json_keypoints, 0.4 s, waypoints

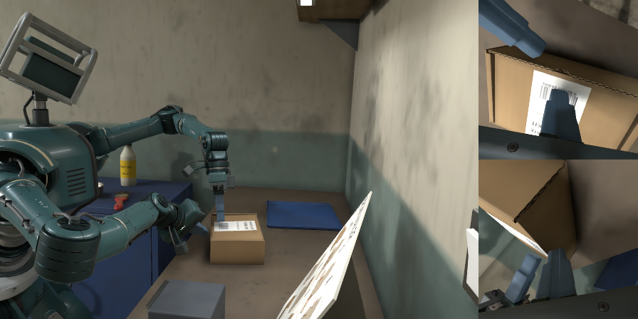R 442 -38 965, 53 69 -49, -70 3 -72, 0. L 491 11 986, 8 -28 -96, 4 96 -28, 0. Base. Camera 461 -1090 1352, 7 98 -18, 100 -7 3
{"right": {"points": [377.8, -120.5, 1024.3, 448.5, -37.9, 972.5, 434.6, -37.4, 958.2]}, "left": {"points": [481.2, 44.9, 1100.8, 491.6, 20.4, 983.4, 490.7, 1.2, 989.0]}, "base": [0.0, 0.0, 0.000]}

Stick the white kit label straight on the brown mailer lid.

{"right": {"points": [370.6, -178.7, 1075.0, 455.6, -96.7, 1038.2, 414.0, -95.1, 995.0]}, "left": {"points": [517.8, 87.4, 1160.1, 529.3, 87.1, 1035.6, 526.4, 19.7, 1055.3]}, "base": [0.0, -0.2, 0.000]}
